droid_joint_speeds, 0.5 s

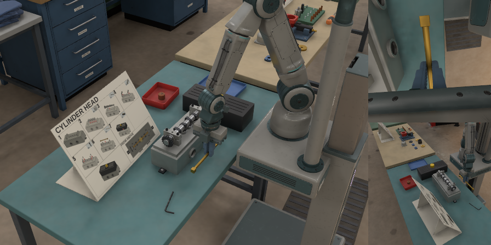R joints -35 18 21 139 -16 24 -20, 263 270 105, 0 0 -100, -100 1 0, 9. Torso joints 553. Camera -290 1296 1144, 43 -66 -61, -84 -54 0

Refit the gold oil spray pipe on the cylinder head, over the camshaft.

[0.55, -0.43, 0.12, 0.06, 0.41, 0.33, -0.79, 1.00, 0.000]
